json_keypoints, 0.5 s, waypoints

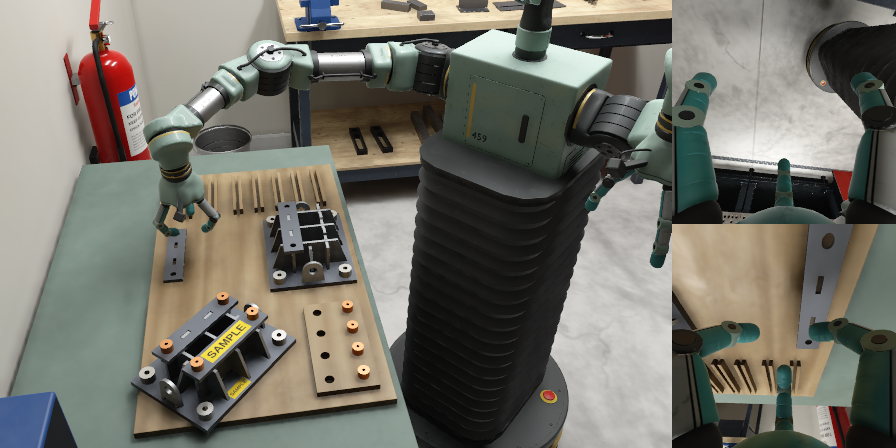R 582 -448 935, -14 -11 -99, 33 -94 6, 57, tips 0 -36 137, 32 18 138, -32 19 137. L 333 360 1186, 0 0 -100, 0 -100 0, 142, tips 0 82 147, 71 -41 147, -71 -41 147. Base. Camera 1208 510 1753, -61 -53 -60, -65 76 -1
{"right": {"points": [598.3, -435.3, 1053.3, 569.4, -411.9, 932.9, 594.5, -484.2, 937.2], "thumb": [0.0, -36.0, 137.2], "index": [31.5, 18.3, 137.6], "middle": [-31.5, 18.6, 137.3]}, "left": {"points": [333.5, 360.0, 1306.4, 333.5, 279.1, 1186.3, 333.4, 441.2, 1186.5], "thumb": [0.0, 82.0, 146.6], "index": [71.1, -41.1, 146.5], "middle": [-71.1, -41.0, 146.5]}, "base": [0.0, 0.0, 0.000]}

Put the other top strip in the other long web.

{"right": {"points": [627.9, -463.2, 1016.4, 600.3, -443.6, 895.1, 625.1, -515.5, 901.9], "thumb": [0.0, -36.4, 137.6], "index": [31.8, 18.5, 137.8], "middle": [-31.5, 18.5, 137.6]}, "left": {"points": [333.5, 360.1, 1306.3, 333.5, 279.2, 1186.2, 333.4, 441.3, 1186.4]}}
